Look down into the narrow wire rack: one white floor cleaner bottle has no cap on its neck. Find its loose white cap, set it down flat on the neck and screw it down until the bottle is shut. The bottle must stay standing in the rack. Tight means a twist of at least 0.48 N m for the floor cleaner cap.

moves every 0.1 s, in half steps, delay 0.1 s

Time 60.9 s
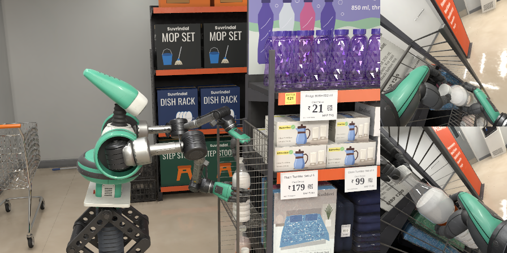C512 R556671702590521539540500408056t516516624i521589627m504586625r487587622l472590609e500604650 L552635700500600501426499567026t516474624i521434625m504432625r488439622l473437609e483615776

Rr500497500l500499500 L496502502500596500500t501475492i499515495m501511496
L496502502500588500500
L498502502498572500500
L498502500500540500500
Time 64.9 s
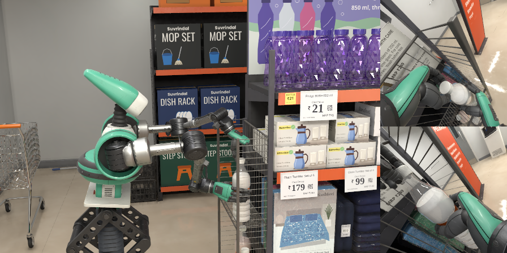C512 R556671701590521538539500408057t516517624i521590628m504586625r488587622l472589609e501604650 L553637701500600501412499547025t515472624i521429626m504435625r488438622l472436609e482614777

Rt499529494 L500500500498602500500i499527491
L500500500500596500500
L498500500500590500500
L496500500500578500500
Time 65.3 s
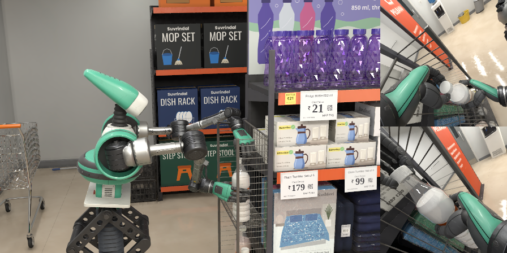C512 R556671702590521538539500408057t515516624i521590628m504586625r488587622l472589609e501604650 L553637701500600500468500595024t515472624i521429626m504436625r488440622l472438609e484616771

L496500500502548500500
L496500500502518500500
hold
hold
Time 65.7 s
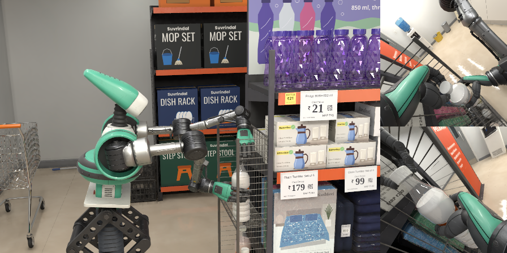C512 R556671702590521538539500408057t515516624i521590628m504586625r488587622l472589609e501604650 L553637701500600499504501600024t514472624i521430626m504435625r488440622l472438609e486612760

L498498502t502482495i500514497m500506498
L498498502502494500500t501500500i500500501m500501500
Rt500530493m500487499l500499500 L500496502502466500500t500501500i500499500m500499500r500499500l500499500e495506540
L500494502502436500500t501501500i500499500m500499500r500498500l500498500
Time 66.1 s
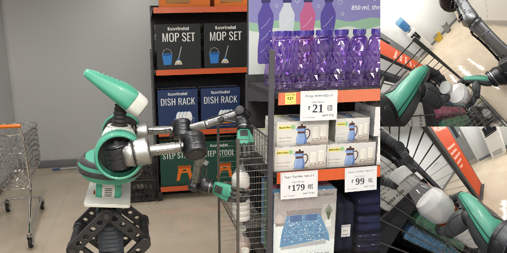C512 R556671702590521538539500408057t515516624i521590628m504586625r488587622l472589609e501604650 L553636701500600499503501600026t514473624i521429626m504435626r488440622l472438609e486612761

L498494502502416500500t501501499i500498499m500499499r500497500l500497500
L496496502502404500500t501501499i500497499m500499499r500496500l500496500
L496498500500398500500t501508500i500493499m501492499r500487500l500489500
L498500498500396500500t501510501i500493500m501490499r500489500l500487500
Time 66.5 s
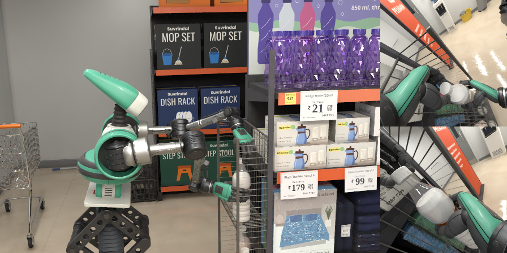C512 R556671702590521538539500408057t515516624i521590628m504586625r488587622l473589609e500604650 L553636701500600501449499586032t514475624i521426626m504431626r488437622l472435609e483615774

L500500498500398500500t501507501i500497500m500491499r500489500l500488500
L500500498500402500500i500501500m500497500r500494500e506472482
L500500498500410500500
L500498498500422500500i500502500m500502501
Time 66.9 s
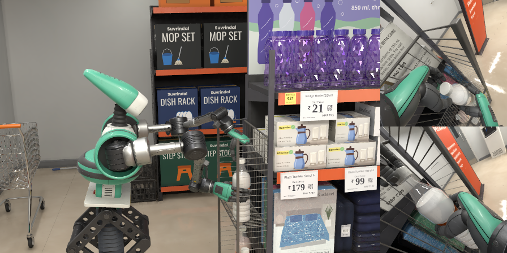C512 R556671702590521538539500408057t515516624i521590628m504585625r488587622l472589609e500604650 L553636701499600500404499528048t515484624i521421625m504421625r488424622l472421609e483611776

L500498498502452500500
L500498500
hold
hold
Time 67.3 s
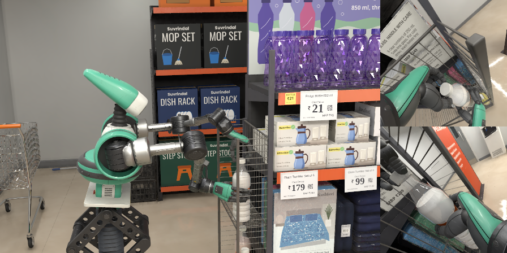C512 R556671702590521538539500408057t515516624i521590628m504585625r488587622l472589609e500604650 L553636701500600500400500491046t515484624i521423625m504423626r488423622l472421609e484608770

L500502498t500497500i500503500m500503500r500503500l501502500
L502504496t500495500i500505500m500506500r500505500l501505500
L502504496t500495500i500505500r500505500
L500502498t500495500i500505500m500506500r500505500l500504500
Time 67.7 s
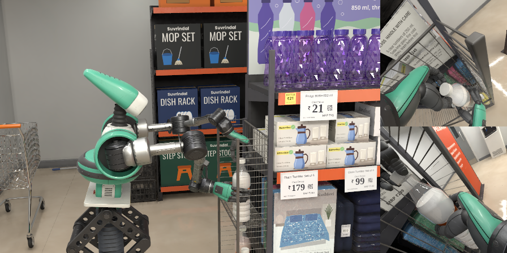C512 R556671702590521538539500408057t515516624i521590628m504585626r488587622l473589609e500604650 L553636701500600500400500491041t515482625i521426625m504426626r488425622l473423609e485609769

Lt500495500i500505500m500506500r500505500l500504500
Li500505500m500506500r500505500l500504500
L500500500t500501500i500505500m500506500r500505500l500505500
L500500498500502500500t501492498i500504499m500502499r500506500l500507500
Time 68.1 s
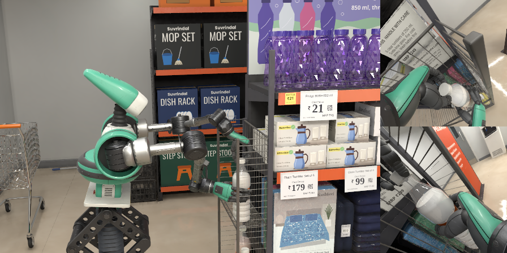C512 R556671702590521538539500408057t515516624i521590628m504585626r488587622l473589609e500604650 L553636701500600500400500491031t515478625i521431626m504433626r488431622l473428609e485609769

L500500498500522500500t502477494i499510497m500505498
L498500498500544500500t504464487i499516494m500508496l500504500
L498500500500558498500t503462485i499519493m500510496e489510536
L498500500500564498500i500522493m501512495r500502500l500502500
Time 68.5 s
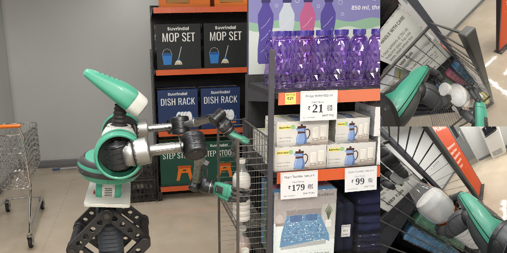C512 R556671702590521538539500408057t515516624i521590628m504586626r488587622l472589609e500604650 L553637700500600500400500507027t516475624i521432625m504433626r488437622l473435609e484610772

L498500498500566500500
L498500498498566500500
L498500498498562500500
L498500500500554500500
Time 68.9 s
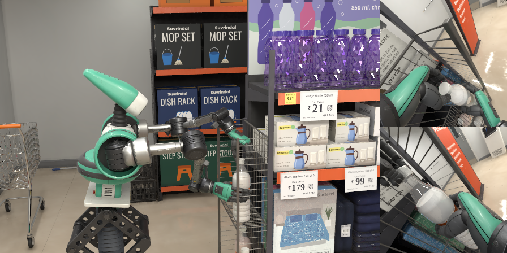C512 R556671701590521539539500408057t516516624i521590628m504586626r488587622l472589609e500604650 L553637700500600500415500553026t515473624i522431626m504433626r488439622l473437609e482613777

L498498498500532500500
L498500498500512500500
Lt499466486i498524492
hold
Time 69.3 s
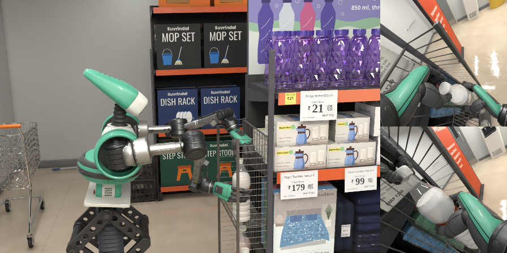C512 R556671701590521538539500408057t516517624i521590628m504586626r488587622l472589609e500604650 L553637700500600500431500572026t519473624i522431626m504434625r488439622l473437609e482615777

L498500500500504500500
L498500500500520500500
L498500500500536500500
L498500498500546500500t497466486
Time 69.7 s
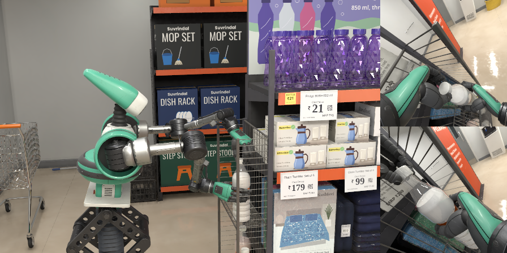C512 R556671701590521538539500408057t516517624i521590628m504586626r488587622l472589609e500604650 L552637700500600500436501577026t519473624i522431626m504434625r488439622l473437609e482615776

L496500498500546500500
L496500498502530500500t493467486
hold
L498500500t490467486m501510496
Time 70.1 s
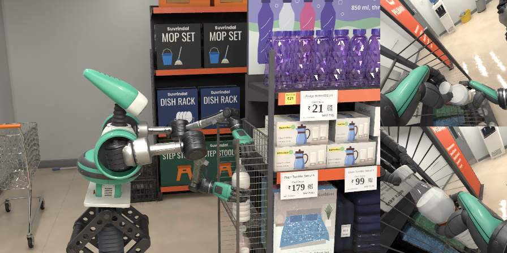C512 R556671701590521538539500408056t516517624i521590628m504586626r488587622l472589609e500604650 L552637700500600500459500591024t523472624i521431626m503435625r488439622l473437609e483616773

hold
L498500500500506500500
L498500500500526500500t489467486
L496500500500546502500
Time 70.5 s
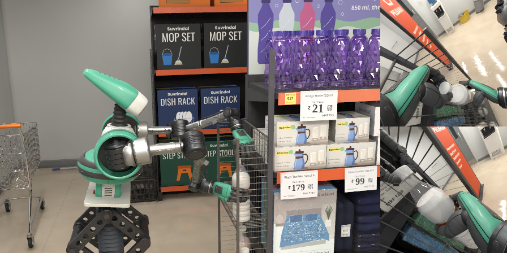C512 R556671701590521537538500408056t516517624i521590628m504586626r488587622l472589609e500604650 L552637700501600500460500592024t522472624i521431626m503435625r488439622l473437609e483616773

L496500500502536500500t487467486i499525491m502510496
L498500498502518500500
L498500500
Lt485468486
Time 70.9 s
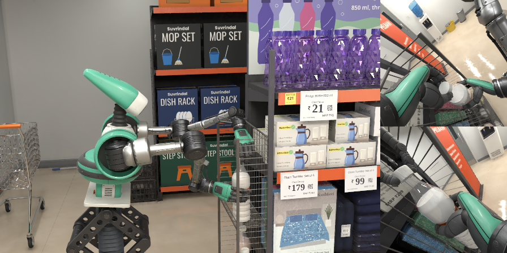C512 R556671701590521537538500407056t516517624i521590628m504586626r488587622l472589609e500604651 L552637700500600500480500598024t523472624i519430626m503436625r488439622l473437609e485615768

hold
L496500500500516500500
L496500500500528500500
L498500500502524500500
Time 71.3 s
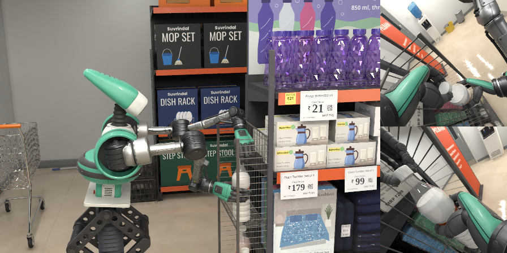C512 R556671701590521537538500407056t516517624i521590628m504586626r488587622l472589609e500604651 L552637700500600499484501599024t523472624i519430626m503436625r488439622l473437609e485615767

L498500500
hold
hold
R502500502502494498500t499515498i500497501m500493500r500498500l500501500 Lt494483495i501513497m501505498
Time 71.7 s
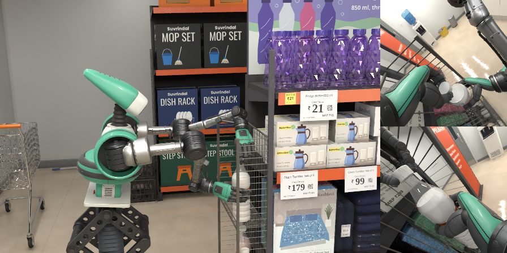C512 R556671701591522537538500407056t516517624i521590628m504586626r488587622l472589609e500604651 L552637700500600500492500600024t523472624i519430626m503436625r488439622l473437609e486614764

Rt500499500i500499500m500499500r500499500l500499500 L498496502500504500500t500499500i500501500m500501500
Ri500500501m500501500r500501500l500501500 L500488502494496496500t499501500i500499500m500499500r500499500l500499500e498498520
Rt500499500i500500501m500502500r500502500 L500478504488488490500t498501500i500498500m500497500r500498500l500498500
Ri500501500m500502500r500503500l500503499 L498462510484482486500t498501500i500497500m500498500r500497500l500497500
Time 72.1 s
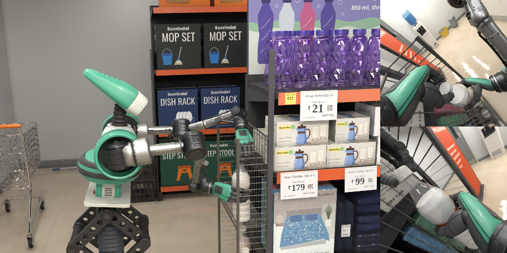C512 R556671701590521538539500408061t516513624i521592627m504587626r488588622l472589609e500604650 L552636700502600498491502600027t525474624i519430626m502435625r488439622l473437609e485614766

Rt500501500i500499500m500503500r500503500l500503499 L490452514480476486500t499501500i500497500m500498500r500496500l500496500
Rt500491500i500503499m500508500r500508500l500507497 L476452518480472490500t496507500i501493500m501491500r500487500l500489500
Rt500481500i500508498m500512500r500513500l500510495 L462456521480470494500t494512500i501489500m501486500r500487500l500487500
Rt500477498i500511497m500513500l500510495 L448466521480468496500t494516500i501485500m501484500r500482500l499480500
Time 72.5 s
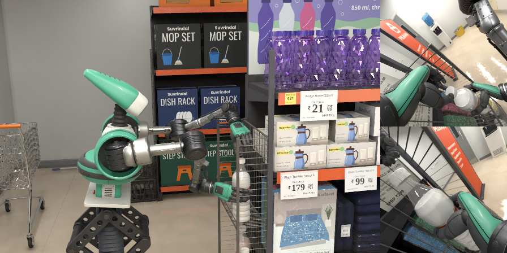C512 R557671701590520539540500408072t516507624i521596627m504591626r488592622l472594608e501604650 L551627702513598486475517595034t523477624i519426626m502431625r488433622l472431609e481617779

R496498502500502500500t500484497i500511496m500509499r500508500l500507497 L440472521480468500500t495515500i501487499m501485500r500486500l501485499
R488498500498510504500t500496499i500506498l499505498 L436476519482468502500i501493499r500488500l501491499
R480496500498518506500t500503501i500501500 L440480517482470502500i501499500l501496499
R472494500498524508500i500498501 L452488511484476500500
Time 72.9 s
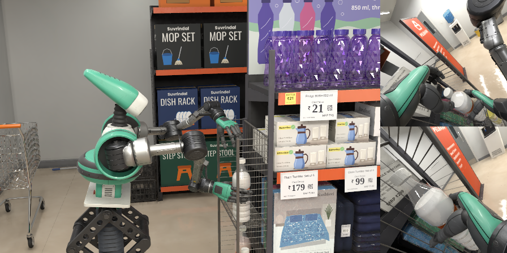C512 R555671701591522536537500407096t516486622i521608623m504604625r488605622l473602603e500604651 L539620706520595476454530583068t516494624i520410625m504412625r488414622l473412610e472621795

R464494497498524508500 L466492507488482500500t499500500e471500532
R452496495496510510500 L482496504494490502500
R444496489496494514500 L494498500498498502500
R448494483496484514500
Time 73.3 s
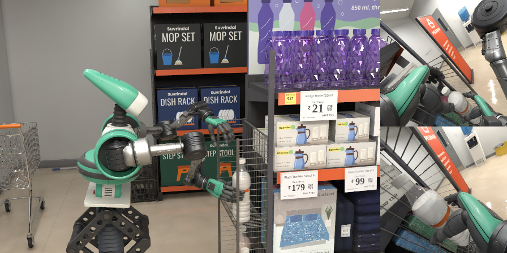C512 R547670701593528523524500403096t515489624i521606624m504604625r488605622l472602604e500605653 L531618708524593471443538573070t515496624i521411626m504411625r488411622l473408608e465622802

R452496479496478512500
R449498467496480514500 L500498500
R441496457494486518500
R447496459494494516500i500499500
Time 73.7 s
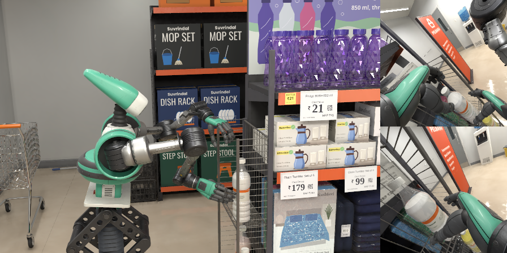C512 R536670696586539534537500407096t515489624i521606624m504604625r488605622l472602604e500599645 L531618708523593470443537573070t515496624i521411626m504411625r488411622l473408608e466622802

R459498467494498512500i500498501
R476500482496500508500
hold
R500498500
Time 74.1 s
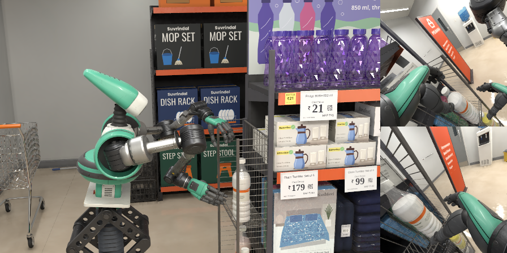C512 R526670689580548535540500408096t515489623i521604625m504604625r488605622l472602604e499595638 L531618708523593471443537573070t515496624i521411626m504411625r488411622l473408608e466622802

hold
hold
hold
hold
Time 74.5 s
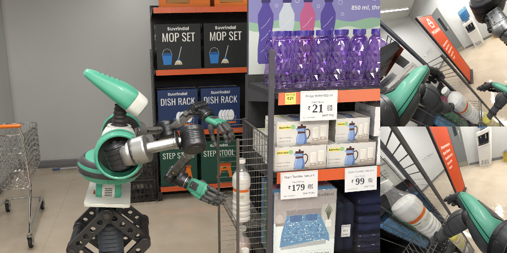C512 R526669689580549535540500408096t515489623i521604625m504604625r488605622l472602604e499595638 L531618708523593471443537573070t515496624i521411626m504411625r488411622l473408608e466622802

R500500500
hold
hold
hold
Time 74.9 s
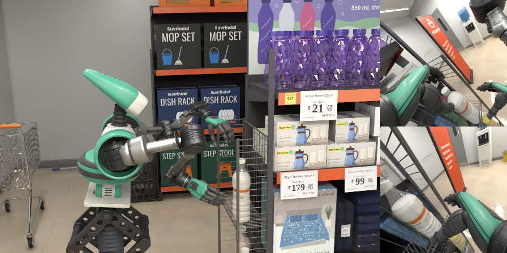C512 R527670689580548535540500408096t515489623i521604625m504604625r488605622l472602604e499595638 L531618708523593471443537573070t515496624i521411626m504411625r488411622l473408608e466622802

done
